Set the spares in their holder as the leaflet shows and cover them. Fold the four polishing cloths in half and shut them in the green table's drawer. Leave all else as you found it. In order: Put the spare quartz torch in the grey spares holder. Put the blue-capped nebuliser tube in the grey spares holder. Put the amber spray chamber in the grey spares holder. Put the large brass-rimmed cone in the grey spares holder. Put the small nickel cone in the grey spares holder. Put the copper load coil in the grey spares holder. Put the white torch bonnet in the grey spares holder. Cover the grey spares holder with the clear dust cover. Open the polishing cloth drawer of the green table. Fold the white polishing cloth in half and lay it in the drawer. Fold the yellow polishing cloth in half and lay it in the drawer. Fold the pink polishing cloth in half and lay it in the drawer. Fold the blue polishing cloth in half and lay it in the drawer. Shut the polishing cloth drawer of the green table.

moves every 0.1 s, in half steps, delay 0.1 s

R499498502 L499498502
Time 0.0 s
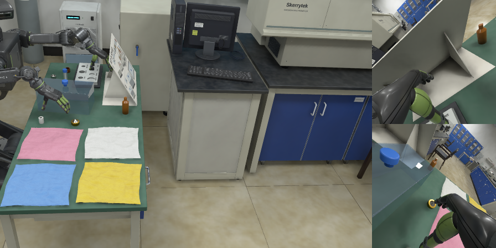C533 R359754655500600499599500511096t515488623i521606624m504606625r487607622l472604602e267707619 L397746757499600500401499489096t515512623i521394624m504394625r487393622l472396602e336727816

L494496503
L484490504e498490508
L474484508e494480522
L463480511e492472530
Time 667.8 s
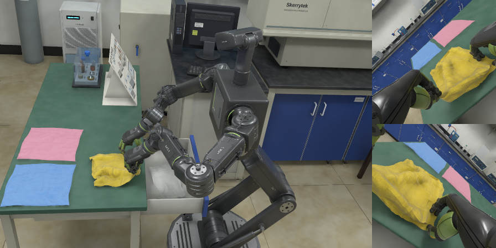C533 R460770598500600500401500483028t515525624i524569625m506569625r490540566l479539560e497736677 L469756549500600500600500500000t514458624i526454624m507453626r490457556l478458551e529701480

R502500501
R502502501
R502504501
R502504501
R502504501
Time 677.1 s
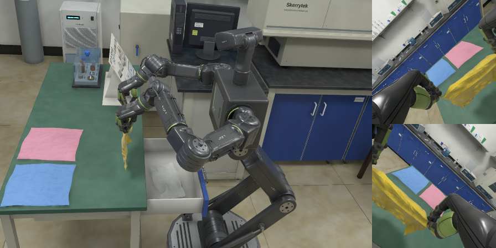C533 R454712606494600499403493477000t516533624i523545624m507546625r490543556l478542551e485700681 L460707552493600500600507500000t514459624i526454624m507453626r490457556l478458551e522680486

hold
hold
hold
hold
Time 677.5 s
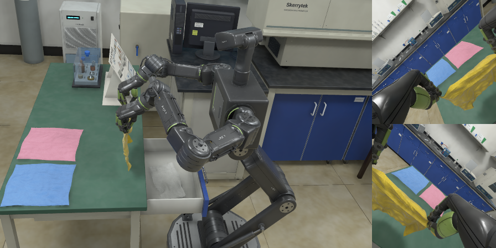C533 R454712606494600499403493477000t516533624i523545624m507546625r490543556l478542551e485700681 L460707552493600500600507500000t514459624i526454624m507453626r490457556l478458551e522680486

hold
hold
hold
hold
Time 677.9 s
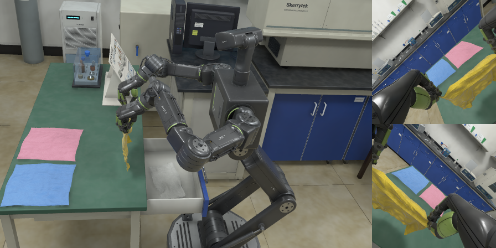C533 R454712606494600499403493477000t516533624i523545624m507546625r490543556l478542551e485700681 L460707552493600500600507500000t514459624i526454624m507453626r490457556l478458551e522680486

hold
hold
hold
hold
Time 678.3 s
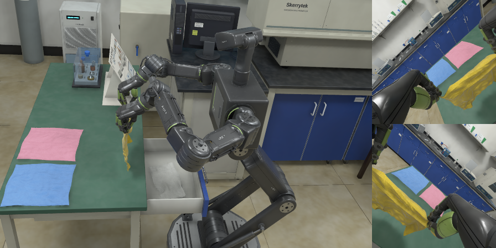C533 R454712606494600499403493477000t516533624i523545624m507546625r490543556l478542551e485700681 L460707552493600500600507500000t514459624i526454624m507453626r490457556l478458551e522680486

hold
B499500500
B490500500
B475500501
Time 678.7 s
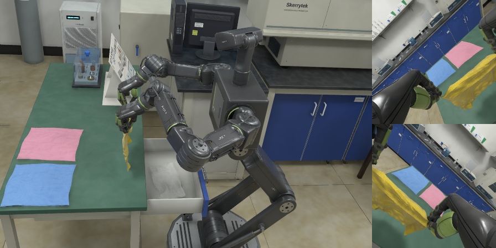C533 R454712606494600499403493477000t516533624i523545624m507546625r490543556l478542551e485700681 L460707552493600500600507500000t514459624i526454624m507453626r490457556l478458551e523680486

R510494503499500502500 B460500501
B450500501
B446500501
B449499502
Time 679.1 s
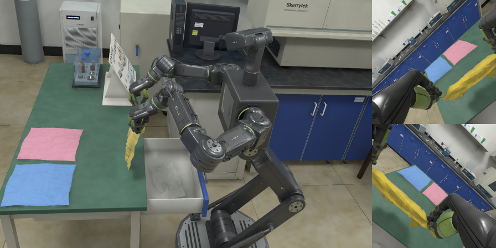C533 R469712608493600498403493477000t516533624i523545624m507546625r490543556l478542551e500700683 L475707553493600500600507500000t514459624i526454624m507453626r490457556l478458551e538679487

B458499501
B472500501
B488500500
hold
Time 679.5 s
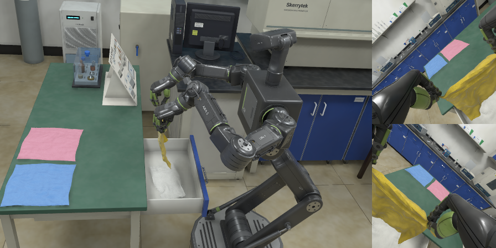C533 R489711610493600498403493477000t516533624i523545624m507546625r490543556l478542551e518700685 L495707556493600499600507501000t514459624i526454624m507453626r490457556l478458551e557680490

hold
hold
hold
hold
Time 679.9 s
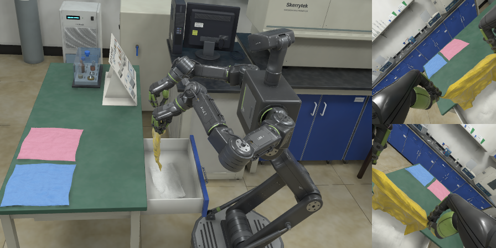C533 R487712610494600499403494477000t516533624i523545624m507546625r490543556l478542551e519701685 L493708555494600500600506501000t514459624i526454624m507453626r490457556l478458551e557680490

hold
hold
hold
hold
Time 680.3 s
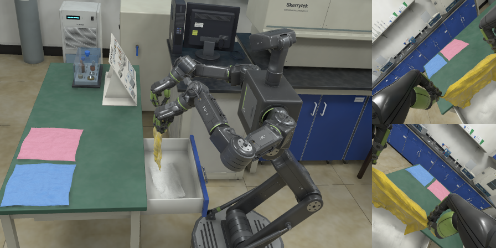C533 R488711610493600498403493477000t516533624i523545624m507546625r490543556l478542551e519700685 L495707555493600499600507501000t514459624i526454624m507453626r490457556l478458551e557680490

hold
hold
hold
hold
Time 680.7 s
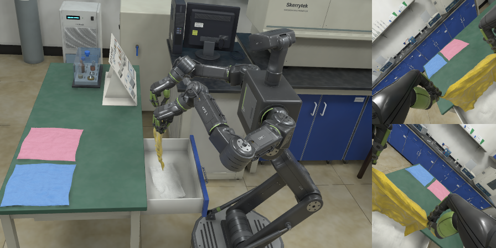C533 R488712610493600498403493477000t516533624i523545624m507546625r490543556l478542551e519700685 L494707556493600499600507501000t514459624i526454624m507453626r490457556l478458551e557680490

hold
hold
hold
hold
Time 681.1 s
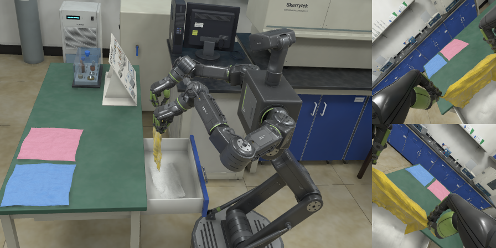C533 R488712610493600498403493477000t516533624i523545624m507546625r490543556l478542551e519700685 L494707555493600499600507501000t514459624i526454624m507453626r490457556l478458551e557680490

hold
hold
hold
hold
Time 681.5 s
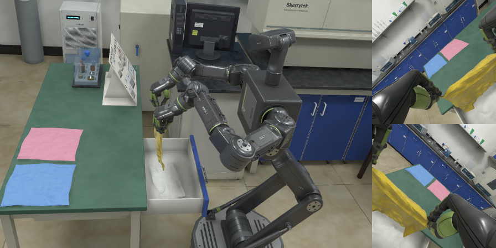C533 R488712610493600498403493477000t516533624i523545624m507546625r490543556l478542551e519700685 L494707555493600499600507501000t514459624i526454624m507453626r490457556l478458551e557680490

hold
hold
hold
hold
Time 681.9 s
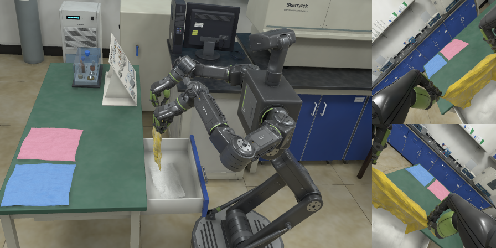C533 R488712610493600498403493477000t516533624i523545624m507546625r490543556l478542551e519700685 L494707555493600499600507501000t514459624i526454624m507453626r490457556l478458551e557680490

hold
hold
hold
hold
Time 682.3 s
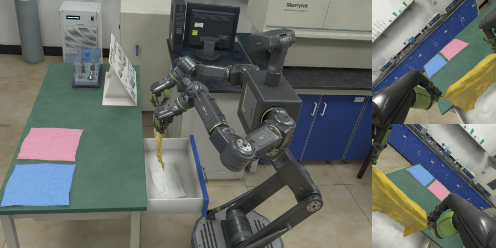C533 R488712610493600498403493477000t516533624i523545624m507546625r490543556l478542551e519700685 L494707555493600499600507501000t514459624i526454624m507453626r490457556l478458551e557680490

hold
hold
R507500504 L507498504
R511502504e503492511 L511500504
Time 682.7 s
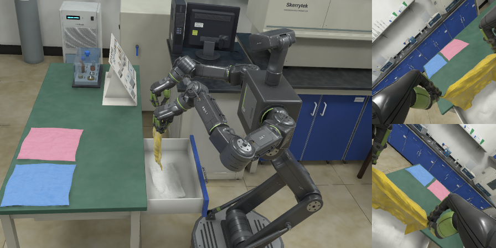C533 R488712610493600498403493477000t516533624i523545624m507546625r490543556l478542551e519700685 L494707555493600499600507501000t514459624i526454624m507453626r490457556l478458551e557680490

R517506507e505486519 L517504507
R522508510e506490517 L520506509
R525512512e506502513 L525508512
R525512512e506506513 L527510513
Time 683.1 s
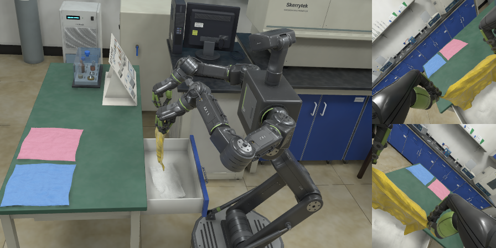C533 R491713612493600499403493476000t516533624i523545624m507546625r490543556l478542551e520699688 L497708557493600500600507501000t514459624i526454624m507453626r490457556l478458551e558680490

R528516512501500498500e506508513 L527514513501500498500
R528516512e507498516 L525514512
R524516510e508488518 L526514511
R524518510e508494518 L526514511
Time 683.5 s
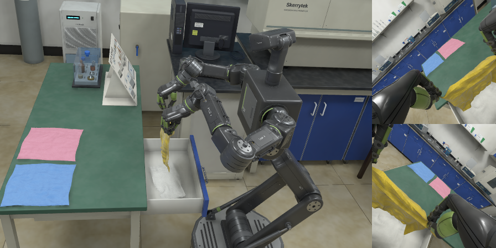C533 R496717614494600499403494477000t516533624i523545624m507546625r490543556l478542551e521699691 L502711560494600500600506501000t514459624i526454624m507453626r490457556l478458551e558680490

R524518510499502497500 L524514510501502498500
R524518507 L523516509
R522518506 L521516508
R522520506 L519516507
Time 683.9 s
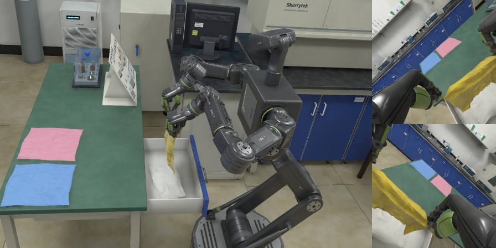C533 R501721616495600499403494478000t516533624i523545624m507546625r490543556l478542551e523700694 L507715561494600500600506500000t514459624i526454624m507453626r490457556l478458551e558682489

R520520505 L520518505
R519520504 L519518504
R520522502 L520520502
R520522502501500498500 L520520502
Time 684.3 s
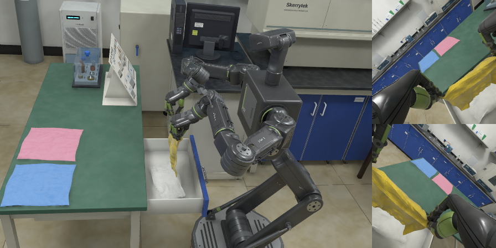C533 R505726617495600499403495478000t516533624i523545624m507546625r490543556l478542551e524702696 L511719563495600500600505500000t514459624i526454624m507453626r490457556l478458551e558684489

R520524502 L518522501499500497500
R519524504 L518524501
R519526504 L517526503
R518526501 L519526504
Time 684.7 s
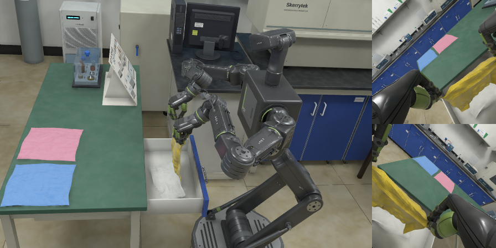C533 R509732617495600499403495478000t516533624i523545624m507546625r490543556l478542551e525706696 L515725563496600500600504500000t514459624i526454624m507453626r490457556l478458551e559686488

R518526501 L517526503
R517528503501500498500 L518528501
R514528504 L515528502
R512528503 L512528503e499510497
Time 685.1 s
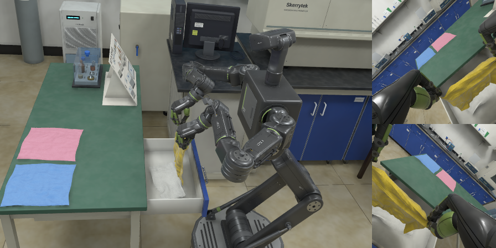C533 R512737617496600499403496478000t516533624i523545624m507546625r490543556l478542551e526710697 L518730563496600500600504500000t514459624i526454624m507453626r490457556l478458551e559690488

R512528503 L511530502501500498500
R511528502 L509528501
R507528500 L508528502
R504528500e506510506 L506528501
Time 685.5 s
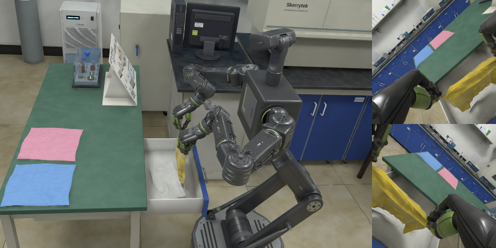C533 R514744618496600499403496478000t516533624i523545624m507546625r490543556l478542551e528713698 L520737564496600500600504500000t514459624i526454624m507453626r490457556l478458551e559693487

R503530502 L502528501
R502530501 L500528500
R502530501 L502530501
R500528500 L500528500
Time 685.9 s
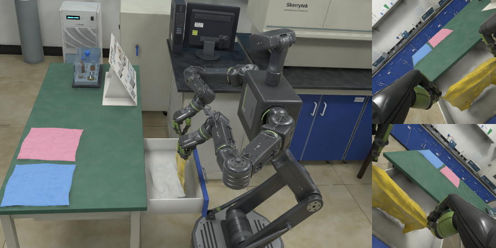C533 R515752618496600499403496478000t516533624i523545624m507546625r490543556l478542551e529716699 L521745564496600500600504500000t514459624i526454624m507453626r490457556l478458551e560697487

R497526501 L496526500
R493526500 L491526499
R487526499 L487524499
R482524499 L483522497
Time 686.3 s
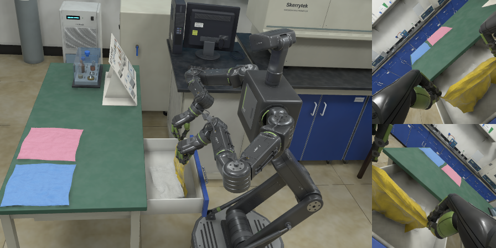C533 R514758618496600499403496478000t516533624i523545624m507546625r490543556l478542551e531720699 L520751564496600500600504500000t514459624i526454624m507453626r490457556l478458551e560701488

R480522498 L482522499e497506505
R482522499e508514502 L482522499e496504502
R482522499 L480520498
R482520499 L482522499
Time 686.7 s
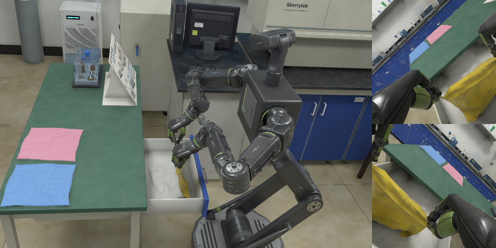C533 R509763617497600499403497478000t516533624i523545624m507546625r490543556l478542551e532722700 L516757563496600500600504500000t514459624i526454624m507453626r490457556l478458551e560703488

R482520499 L482520499
R480522498 L480520498
R480520498 L480520498
R480520498 L480520498
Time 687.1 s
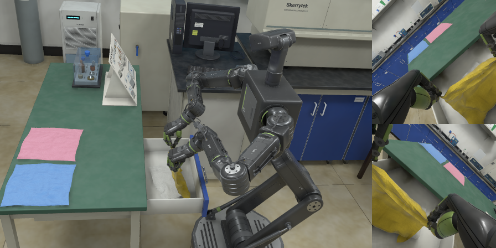C533 R505769617497600499403497478000t516533624i523545624m507546625r490543556l478542551e533724700 L511762563497600500600503500000t514459624i526454624m507453626r490457556l478458551e559705489

R480520498 L480520498
R479522500 L479520497
R478522499 L476520498
R476522498 L473520498
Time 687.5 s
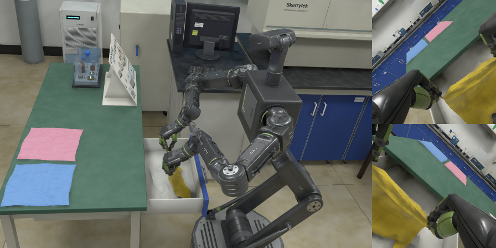C533 R500773616497600499403497478000t516533624i523545624m507546625r490543556l478542551e533725699 L507766562497600500600503500000t514459624i526454624m507453626r490457556l478458551e558707490

R474522497 L473522498
R474522497 L474522497
R478520499 L477520496e492504509
R481518501 L480516498e490498508
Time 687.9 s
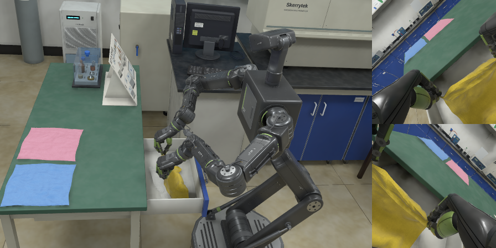C533 R494779615497600499403497478000t516533624i523545624m507546625r490543556l478542551e533727697 L500772561497600500600503500000t514459624i526454624m507453626r490457556l478458551e557710492

R488514500 L488514500e494504506
R496512500 L497514501
R509508501 L511510502500500500500
R520504502500500500500 L524508502
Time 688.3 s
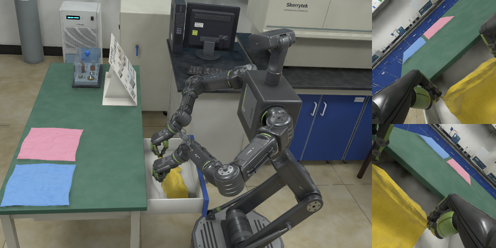C533 R491782615497600499403497478000t516533624i523545624m507546625r490543556l478542551e533728696 L497776561497600500600503500000t514459624i526454624m507453626r490457556l478458551e556711493

R529504503501500498500e503498506 L533508503499500497500
R530504504 L535508504
R527504504501500498500 L532510505
R526508503 L529514503501500498500
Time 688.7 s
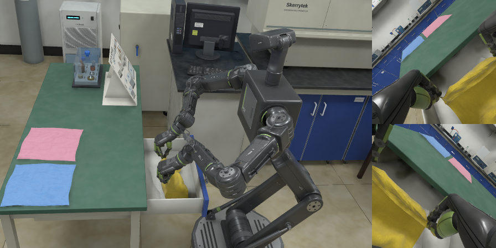C533 R496784616497600500403497478000t516533624i523545624m507546625r490543556l478542551e534728697 L503778562498600500600502500000t514459624i526454624m507453626r490457556l478458551e558712492

R524510502499500497500 L527516502
R522510501 L525518501499500497500
R520510502501500498500 L522516501
R517510503 L519514504
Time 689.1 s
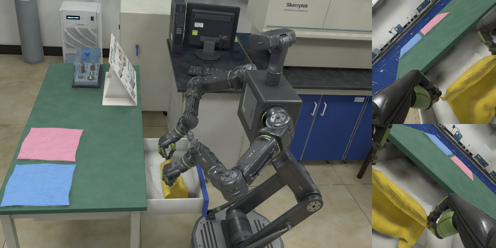C533 R501786616499600499403499478000t516533624i523545624m507546625r490543556l478542551e536730698 L509782562499600500600501500000t514459624i526454624m507453626r490457556l478458551e560715492

R513506501 L514512504
R509504501 L511508502
hold
R502500501
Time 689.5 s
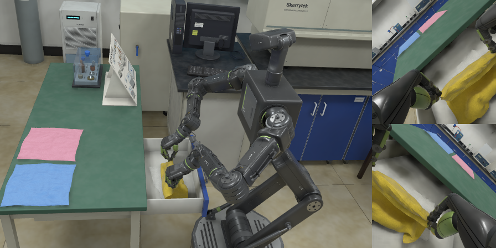C533 R503788616500600500403500478000t516533624i523545624m507546625r490543556l478542551e537732698 L512785563499600500600501500000t514458624i526454624m507453626r490457556l478458551e560717492

hold
R502498501
hold
R502492501 L500494500
R502488501 L500488500
R502482501 L502480501
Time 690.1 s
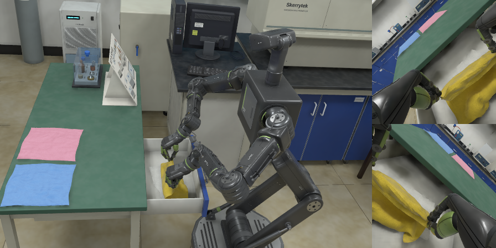C533 R503788617500600500403500478000t516533624i523545624m507546625r490543556l478542551e537731698 L512784563499600500600501500000t514458624i526454624m507453626r490457556l478458551e560717492

R502476501 L502472501e495482497
R504472500 L500468500501500498500
R504468500500498500500 L500466500
R504468500 L502464501
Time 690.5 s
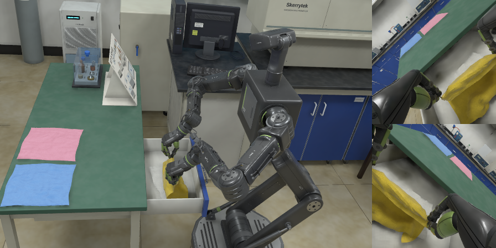C533 R504784617500600500403500478000t516533624i523545624m507546625r490543556l478542551e536730699 L511780563500600500600500500000t514459624i526454624m507453626r490457556l478458551e560714491

R507466500 L503464499
R506466501501500498500e488482500 L501464498
R506468501 L503464499
R506468501 L504466500498500499500
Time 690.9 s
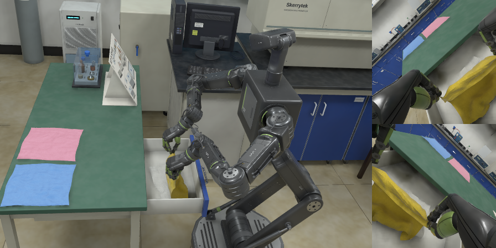C533 R505776617500600500403500477000t516533624i523545624m507546625r490543556l478542551e535727699 L511771563500600501600500500000t514459624i526454624m507453626r490457556l478458551e560710490

R509468501 L506464501
R511468502499500497500 L508464502499500497500
R511468502 L511466502e497476494
R511468502501500498500 L513466501
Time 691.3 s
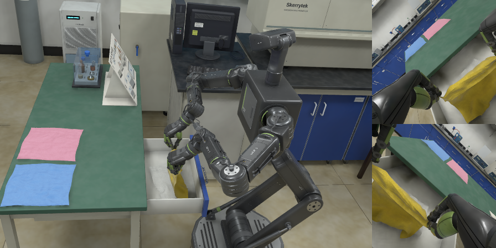C533 R507769617502600500403501477000t516533624i523545624m507546625r490543556l478542551e534724700 L513764563502600500600498500000t514458624i526454624m507453626r490457556l478458551e559707489

R513468501501500498500 L515466502499500497500
R513468501501500498500 L515466502
R515468502 L515466502
R515468502501500498500 L515466502501500498500
